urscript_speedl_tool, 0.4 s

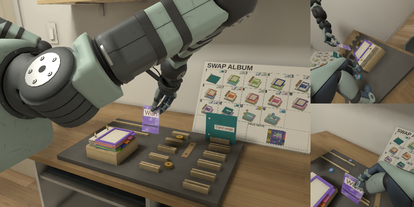R -12 294 799, -51 85 13, 45 13 88, 0, tips 13 34 104, 17 44 106, 3 43 105, -10 42 102. L -278 345 900, 1 100 0, -88 1 47, 24, tips 13 -14 91, 14 -64 91, 5 -36 62, -8 -34 55. Base. Camera 470, -1 33 94, 100 3 0

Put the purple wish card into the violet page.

speedl(in_tool([0.068, -0.027, 0.068, 0.60, 0.08, 0.31]), a=5) # right
rq_move(255) # right
set_thumb([0.000, 0.000, 0.000]) # right
set_index([0.000, 0.000, 0.000]) # right
set_middle([0.000, 0.000, 0.000]) # right
set_ring([0.000, 0.000, 0.000]) # right
speedl(in_tool([0.000, 0.000, 0.000, 0.00, 0.00, 0.00]), a=5) # left
rq_move(179) # left
set_thumb([0.000, 0.000, 0.000]) # left
set_index([0.000, 0.000, 0.000]) # left
set_middle([0.000, 0.000, 0.000]) # left
set_ring([0.000, 0.000, 0.000]) # left
set_base([0.000, 0.000, 0.000])
